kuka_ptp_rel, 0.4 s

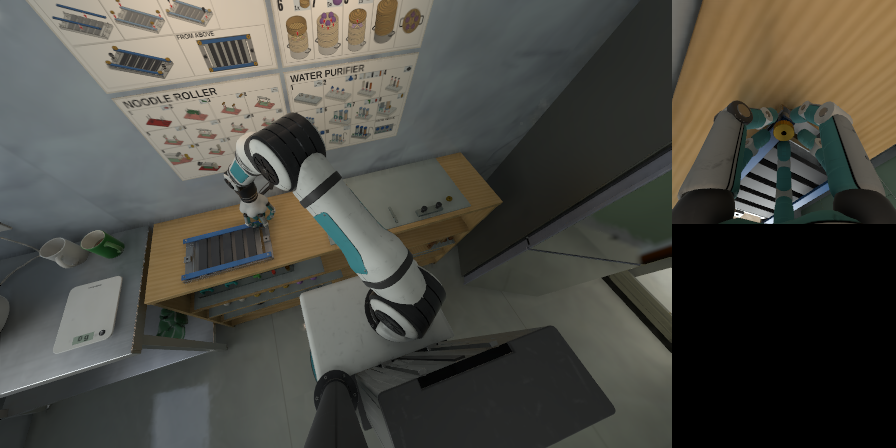R joints -32 49 89 0 43 -131, 564 315 846, 0 0 -100, -96 29 0, 36, tips 0 -26 147, 25 -8 146, 15 21 147, -15 21 147, -25 -8 147. Torso joints 701. Base. Camera 7 169 1631, 49 -15 -86, -30 -96 0

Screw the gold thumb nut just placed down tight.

PTP_REL {A1 0.00, A2 -0.03, A3 -0.06, A4 0.04, A5 0.19, A6 -31.71}
GRIP(20.5)
SET_thumb({thumb_x 0.0, thumb_y 7.0, thumb_z 0.0})
SET_index({index_x -5.7, index_y 2.4, index_z 0.0})
SET_middle({middle_x -5.3, middle_y -7.2, middle_z 0.5})
SET_ring({ring_x 3.9, ring_y -6.1, ring_z 0.1})
SET_little({little_x 7.1, little_y 2.1, little_z 0.0})
